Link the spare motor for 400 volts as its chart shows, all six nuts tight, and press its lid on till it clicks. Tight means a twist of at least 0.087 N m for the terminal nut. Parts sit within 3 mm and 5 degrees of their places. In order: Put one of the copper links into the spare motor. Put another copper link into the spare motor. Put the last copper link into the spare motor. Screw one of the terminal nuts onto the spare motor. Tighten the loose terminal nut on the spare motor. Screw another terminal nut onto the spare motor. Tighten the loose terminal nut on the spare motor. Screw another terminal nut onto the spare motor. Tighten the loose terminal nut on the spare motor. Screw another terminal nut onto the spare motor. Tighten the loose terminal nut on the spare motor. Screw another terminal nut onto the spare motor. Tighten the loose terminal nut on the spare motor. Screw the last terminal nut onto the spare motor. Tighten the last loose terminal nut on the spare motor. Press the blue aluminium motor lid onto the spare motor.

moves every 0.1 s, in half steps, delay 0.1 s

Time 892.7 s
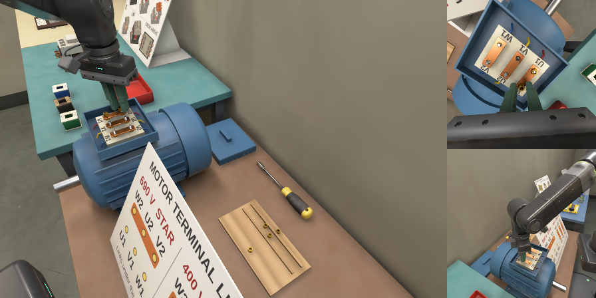C545 R437594379500600500400500504016e417477310

R500500497502384499500
R500498497502384499500
R500498497500382500500
R500498497499382498500
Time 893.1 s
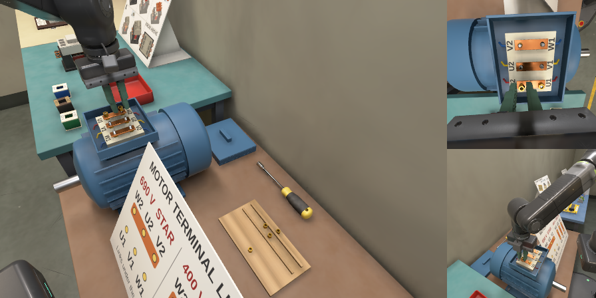C545 R437594379500600500433500426016e417477310

R500498497502384499500
R499498498502384499500
R500498497500384500500
R500500497500382500500
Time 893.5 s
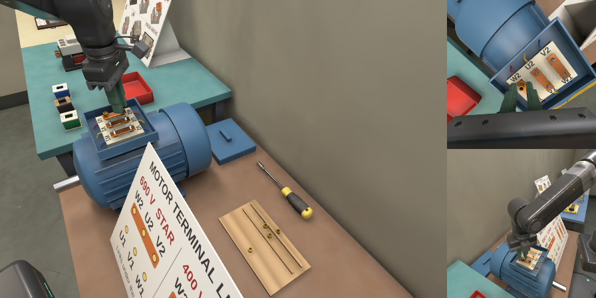C545 R437594379500600500513500401016e417477310

R500500497500390500484
R500498497500432500500
R500498497500476500500
hold
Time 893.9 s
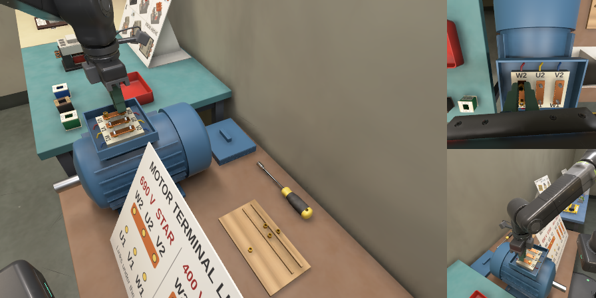C545 R437594379500600500561500421009e417477310

R500498497500508500500
R500498497500548500500
R500498497500592500500
R500498497500614500500
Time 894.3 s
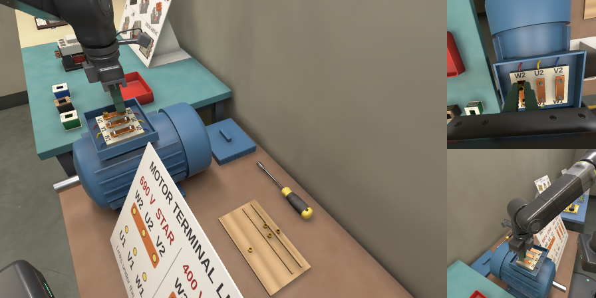C545 R437594379500600500531500405009e417477310

R500498497500618500500
R500498497500618500500
R500498497500616500500
R500498497500616500500
